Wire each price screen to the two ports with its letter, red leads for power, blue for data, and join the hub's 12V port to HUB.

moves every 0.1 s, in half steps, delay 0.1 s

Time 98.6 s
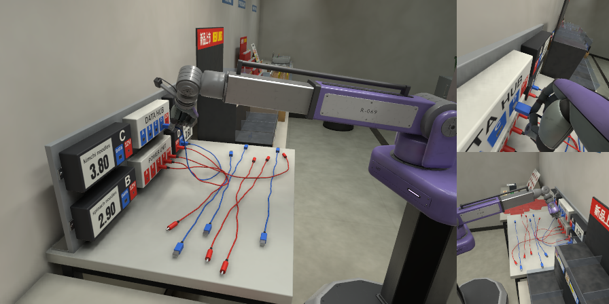C523 R457585492457590502520508598000t516539603i520554602m506533580r492530572l484531563e500543463

R477504503500500500500m501499496r500499496l500500496
R481502502m501499496r500499496
Rm500499496r500499496
Rm500499496r500499496l500501498
hold
Rm500500497r500500497
R486502501
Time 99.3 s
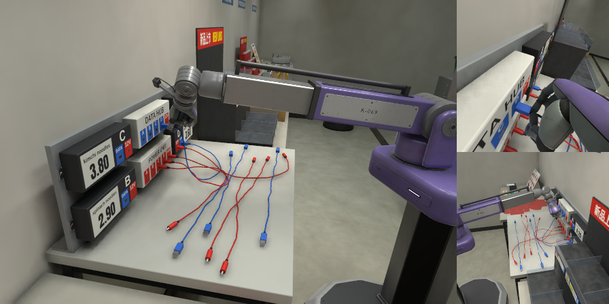C523 R456585493457590502521508598000t516539603i520554602m507531572r492528566l483531557e499543463

R497500500
R506500501t503511493i502490494m500501500l500500501
R512498498t502504498i501498498m500500505r500501505l501499505
R512498498t501495500i499508502m500502509r500501506l500501508
Rt500491502i498511503m499504514r499503511l499500508
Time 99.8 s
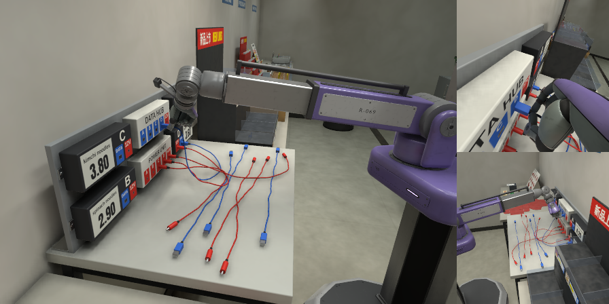C523 R457585492457590502520508598000t518539603i520555602m507532576r492529570l483531561e501543463

R506496501t499489503i498512504m499504511l499501506
Rt500493502i499507502
R509482498500496500500t500499499i500501500r500501502l500501506
R519458495500492500500t500500498i499501500
R536444481500482500500
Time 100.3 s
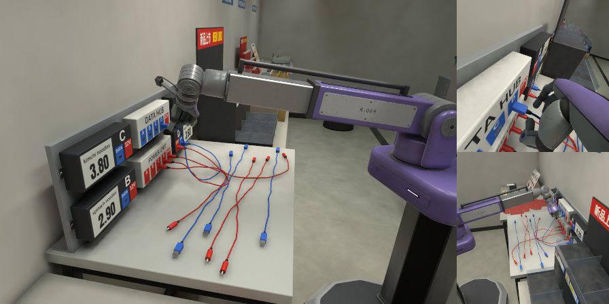C523 R459582492457590501517507598006t518530604i518566605m506536586r491531578l482532569e504540463

R552452459501472502500
R559470433501466502500
R553488415501464502500
R545500406501464502500
R540504402500464500500
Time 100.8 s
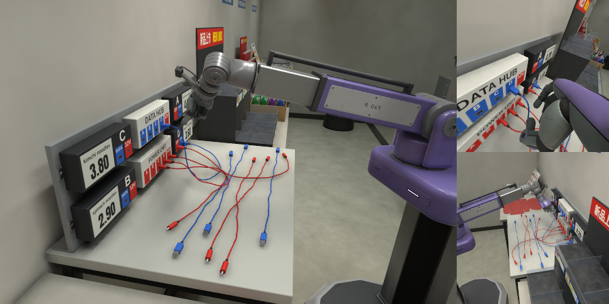C523 R471575474457590490489506599007t518529604i518567605m506536586r491532578l482532570e524535453

R539506401500464500500
R540510402500464500500
R540518402500462503500
R539522405500462503500
R538528406500462500500
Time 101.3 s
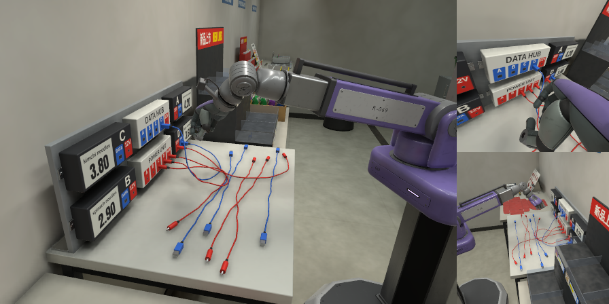C523 R481579448461590478458505591007t518529604i518567605m506536586r491532578l482532570e539539440

R538536409500462500500
R536542410498462501500
R536546413498464501500
R534550414498464501500
R534552414498464501500
